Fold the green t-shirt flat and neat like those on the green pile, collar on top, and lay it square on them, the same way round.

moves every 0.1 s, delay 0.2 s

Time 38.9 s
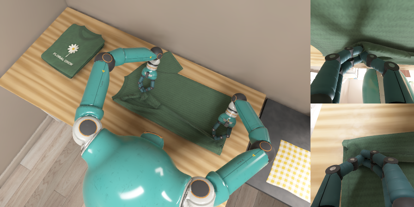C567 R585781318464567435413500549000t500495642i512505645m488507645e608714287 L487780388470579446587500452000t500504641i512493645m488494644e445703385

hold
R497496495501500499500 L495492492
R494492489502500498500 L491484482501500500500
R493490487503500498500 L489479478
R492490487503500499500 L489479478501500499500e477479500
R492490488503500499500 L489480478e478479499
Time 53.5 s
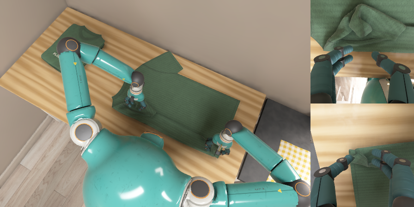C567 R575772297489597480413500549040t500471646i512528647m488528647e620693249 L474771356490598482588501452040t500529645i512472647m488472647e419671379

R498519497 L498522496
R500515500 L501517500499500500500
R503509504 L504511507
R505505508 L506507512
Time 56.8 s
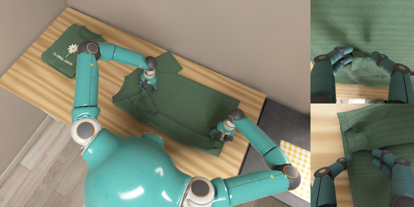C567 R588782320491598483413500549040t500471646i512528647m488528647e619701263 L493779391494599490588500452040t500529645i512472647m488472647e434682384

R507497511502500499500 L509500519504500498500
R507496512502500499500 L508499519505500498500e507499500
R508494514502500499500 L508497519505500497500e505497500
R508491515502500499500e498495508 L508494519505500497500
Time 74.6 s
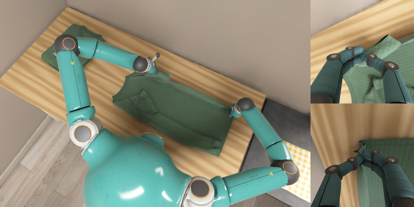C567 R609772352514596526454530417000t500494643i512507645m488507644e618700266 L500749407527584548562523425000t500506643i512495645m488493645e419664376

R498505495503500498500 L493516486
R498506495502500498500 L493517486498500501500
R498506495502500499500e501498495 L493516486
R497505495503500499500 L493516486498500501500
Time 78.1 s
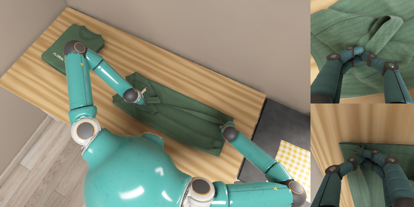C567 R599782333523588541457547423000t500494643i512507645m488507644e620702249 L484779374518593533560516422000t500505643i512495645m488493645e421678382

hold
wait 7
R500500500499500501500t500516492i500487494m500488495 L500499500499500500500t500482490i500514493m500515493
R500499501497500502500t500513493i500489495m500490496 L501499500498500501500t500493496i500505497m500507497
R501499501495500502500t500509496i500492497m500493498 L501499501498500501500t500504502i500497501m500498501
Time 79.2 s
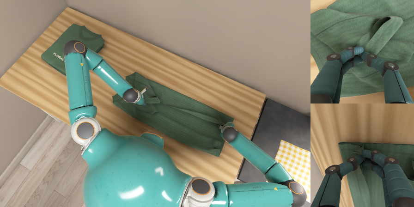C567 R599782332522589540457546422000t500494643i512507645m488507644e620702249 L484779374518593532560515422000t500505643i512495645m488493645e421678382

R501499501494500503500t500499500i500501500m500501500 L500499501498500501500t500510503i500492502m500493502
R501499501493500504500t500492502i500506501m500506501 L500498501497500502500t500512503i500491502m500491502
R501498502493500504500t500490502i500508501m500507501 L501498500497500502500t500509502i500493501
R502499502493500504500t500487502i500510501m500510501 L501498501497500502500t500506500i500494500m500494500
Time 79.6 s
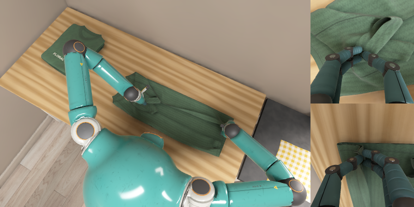C567 R600781333518593533455537419000t500492644i512509645m488509645e620700251 L484778374516594529560514421008t500513645i512489646m488488647e421676381

R501499502492500504500t500493501i500506501m500506501 L500499501497500502500
R501498502492500504500t500494501i500506501m500507501 L500498501496500502500t500504500i500494500m500495500
R501498503492500505500t500496500i500505500 L500498501496500502500t500503500i500496500m500496500
R501498502491500505500t500495500i500506500m500506500 L500498501497500502500t500506500i500494500m500494500
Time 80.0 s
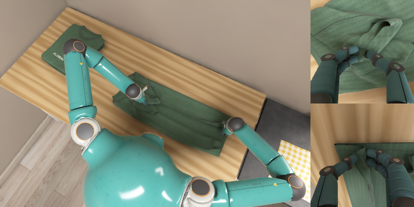C567 R600781333512597522453525415020t500480646i512518647m488518646e620700255 L484778374513596524559512420020t500519646i512483646m488483647e422674381

R501498502491500504500t500497500i500503500m500503500 L501499500497500502500t500503500i500497500m500496500
R501498503492500504500t500495500i500506500m500506500 L501498500496500501500t500506500i500493500m500493500
R502499502492500504500i500504500m500504500 L501498501496500501500t500503500i500496500m500496500
R501499502492500504500t500494500i500506500m500506500 L500498501497500502500t500506500i500493500m500494500
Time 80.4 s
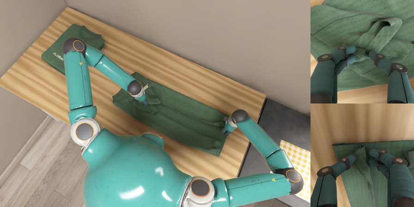C567 R600780334505599509452511413030t500476646i512523647m488523647e619700261 L484777374511598519559509420030t500524646i512477647m488477647e422673381

R501499502493501504500t500497500i500503500m500503500 L501498501497500502500t500503500i500497500m500497500
R501499502493501504500t500495500i500505500m500505500 L501499500497500501500t500506500i500494500m500495500e503495499
R501499501494500503500 L500499500497500501500t500504500i500497500
R501499501495499502500t500495500i500505500m500505500 Lt500505500i500495500m500495500
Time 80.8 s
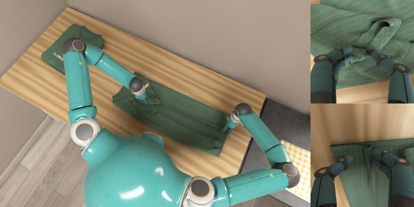C567 R601780335499600498451498413041t500470646i512528647m488528647e618701266 L484776375509599515559507419041t500529646i512472647m488472647e423671380

R501499501496500502500t500497500 L500499501498500501500i500497500
L500499500499500501500
R500500500 L500500500m500499500
hold
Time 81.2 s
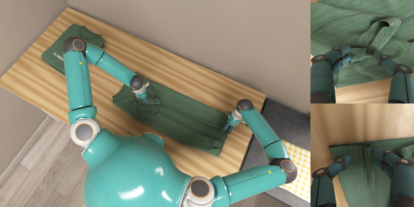C567 R601779335496600493452491413049t500466646i512533647m488533647e618702269 L484776375507599512559506419050t500534646i512467647m488467647e423671380

hold
L500500500
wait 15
R500503497497500501500e499498503 L500498500499497500500
R499505494495500503500 L501495500499495500500
R498505493495500503500 L501493501499493500500
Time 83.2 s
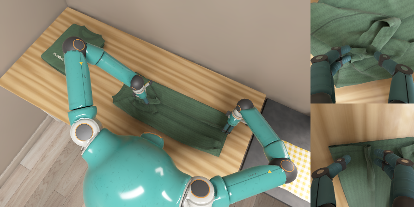C567 R601779335496600492452491413050t500466646i512533647m488533647e617701269 L484776375507599512559506420050t500534646i512467647m488467647e423670380

R498505492495500503500 L502493501499492500500
R497503491 L503492502499492500500
R495502490 L503491503498491500500t500501500i500499500m500499500
R494500489 L503491503498490500500
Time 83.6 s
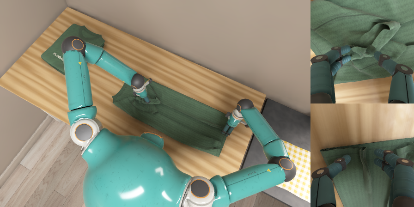C567 R600781331491598485452483414050t500466646i512533647m488533647e617702269 L485773375506599511568504426050t500534646i512467647m488467647e423669379

R493500488 L504491503498489501500
R493500488 L505492504498489501500i500499500
R494500488 L506492505498488500500
R494500488 L507493506498488500500
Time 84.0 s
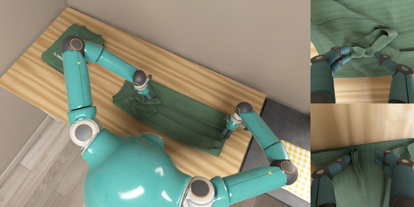C567 R597782326491598485452483414050t500466646i512533647m488533647e618701265 L486769376503600509578503438051t500535646i512467647m488466647e424668379

R493499488 L508494507498488500500t500501500i500499500m500499500
R494498488 L508495507498488500500e508497500
R494496489 L508496507498488500500e509497500
R495493491501500499500 L508497508498489500500
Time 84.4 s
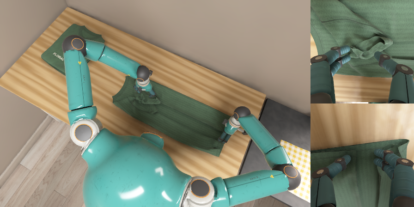C567 R594781321492598485452483414050t500466646i512533647m488533647e619700261 L489766379502600506588501453052t500535646i512466647m488466647e426667379

R496490493502500499500 L508498508498489500500t500501500i500499500m500499500
R496487494502500499500 L507499507498490500500
R497486495502500499500 L507500506498491500500
R498485495503500499500 L507500506498491500500
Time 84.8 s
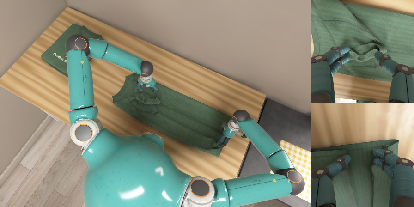C567 R592778317493599487452485414050t500466646i512533647m488533647e620698257 L493765382501600503595500468053t500536646i512465647m488466647e429667379

R497486495502500499500 L506500505499492500500
R497486495502500499500 L505500504499493500500
R497486495502500499500 L504500504499495500500
R498491497e499491496 L503500503499497500500
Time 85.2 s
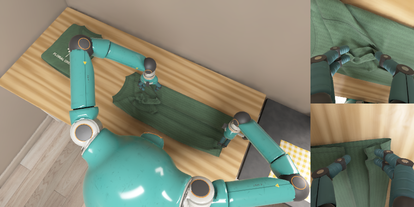C567 R591772315495599490452489413050t500466646i512533647m488533647e620694253 L496765384500600501598500480054t500536646i512465647m488465647e431668380

R499497499
R500500500500500500500
hold
L499501500t500499500i500501500m500501500
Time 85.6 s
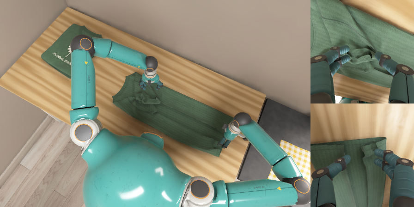C567 R590769314496600492452491413050t500466646i512533647m488533647e620692252 L497765385500600500599500484054t500536646i512465647m488465647e432668380

L498505503t500496500i500503500m500503500
L497511507
L498514509t500495499i500503499m500504499
L498514509t500490498i500508499m500508499
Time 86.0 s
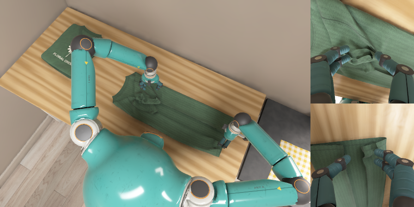C567 R590769314496600492452491413050t500466646i512533647m488533647e620692252 L496767386500600500599500484051t500534646i512466647m488466647e432670381

L497513507t500498500i500501500m500501500
L497513505t500493499i500505500m500505500
L498513502t500503501i500500501m500499501
L498512499
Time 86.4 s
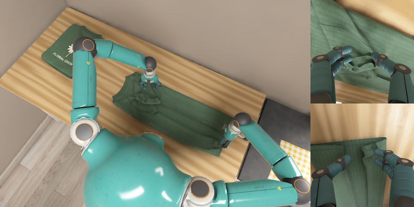C567 R590769314496600492452491413050t500466646i512533647m488533647e620692252 L495773389500600499599500484040t500528645i512471646m488471646e433673382

L498511495
L498510492
L498507489
L498504488e504496499
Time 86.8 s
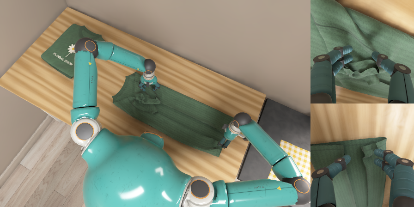C567 R590769314496600492452491413050t500466646i512533647m488533647e620692252 L494778388500600500599500484042t500530645i512471647m488471647e433676383

L498502487e503496499
L499500486e502496499
L498500485e501497499
L498499485
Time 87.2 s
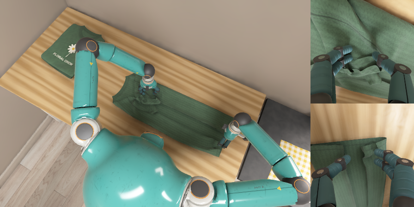C567 R590769314496600492452491413050t500466646i512533647m488533647e620692252 L493780383500600500599500484042t500530645i512471647m488471647e434674382

L498498485
L498498485
L498497485
L497497484
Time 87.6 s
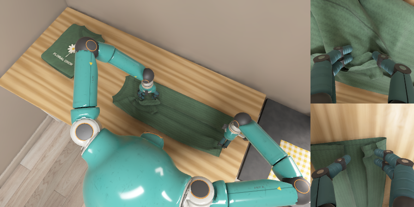C567 R590769314496600492452491413050t500466646i512533647m488533647e620692252 L492779377500600500599500484042t500530645i512471647m488471647e434673382

L497498484
L498498484
L498498485
L498499486
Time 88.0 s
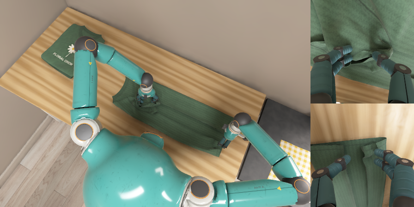C567 R590769314496600492452491413050t500466646i512533647m488533647e620692252 L491778370500600500599500484042t500530645i512471647m488471647e434671381

L497500486
L497501485
L497501485
L498501486e507497499
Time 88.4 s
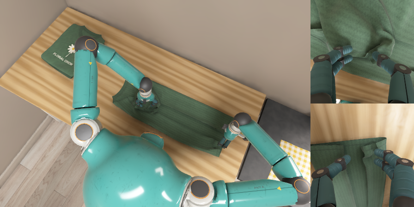C567 R590769314496600492452491413050t500466646i512533647m488533647e620692252 L490778364500600500599500484042t500530645i512471647m488471647e435671381

L498501486e507497499
L497500486
L497499486
L498497488
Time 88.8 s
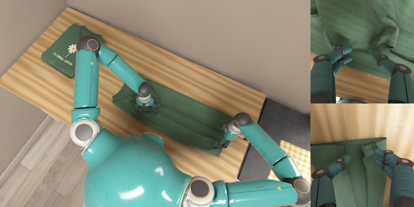C567 R590769314496600492452491413050t500466646i512533647m488533647e620692252 L489778357500600500599500484042t500530645i512471647m488471647e437670381

L500493490499500501500
L502489491498500502500
L502486492498500502500
L502485494497500501500
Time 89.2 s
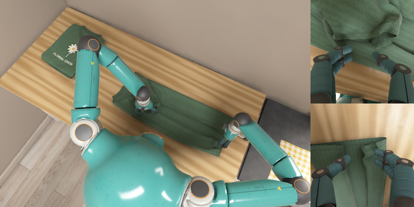C567 R590769314496600492452491413050t500466646i512533647m488533647e620692252 L488776352499600499599500484042t500530645i512471647m488471647e438669380

L503484494497500501500
L503484494497500501500
L503484494497500502500
L503484495
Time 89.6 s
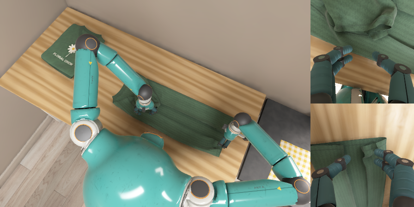C567 R590769314496600492452491413050t500466646i512533647m488533647e620692252 L489769349497600495599502484042t500530645i512471647m488471647e437665379

L502490497499500501500
hold
hold
hold
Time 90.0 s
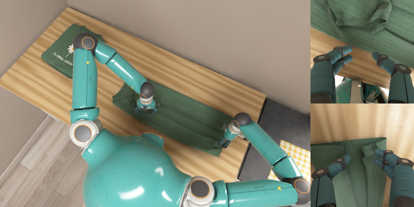C567 R590769314496600492452491413050t500466646i512533647m488533647e620692252 L490764347496600493599503484042t500530645i512471647m488471647e437663378

R500500501
R499500502 B500500498
R497500504500499500500 B500499496
R496500506500498500500 B500498494
R496500508 B500497492
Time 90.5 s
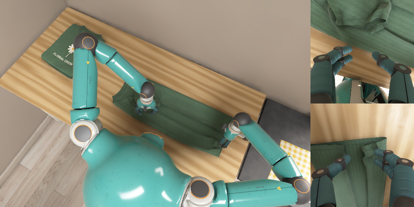C567 R590769314496600492451491413050t500466646i512533647m488533647e620692252 L490764347495600493599503484042t500530645i512471647m488471647e437663378

R495500509500498500500 B499497489
R492500511500497500500 B499496487
R491500513500497500500 B500496486
R491500515500497500500 B500495484
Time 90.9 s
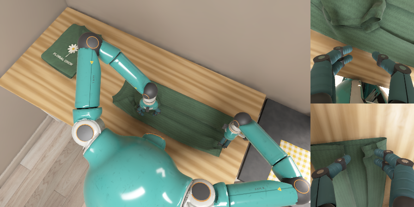C567 R590769314496600492452491413050t500466646i512533647m488533647e620693252 L494764346495600493598503480042t500530645i512471647m488471647e442663379

R490500516500497500500 B499495482
R489500516501497500500 B499495481
R488500517501496500500 B499494480
R487500519500496500500 B499494479
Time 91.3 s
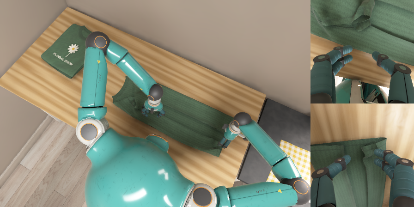C567 R591769314495600492451491413050t500466646i512533647m488533647e621695251 L500764344495600493597503475042t500530645i512471647m488471647e450663379

R487500520500496500500 B500493478
R487500521500495500500 B500493477
R487500522500495500500 B499493477
R486500521500495500500e494501525 B499493476
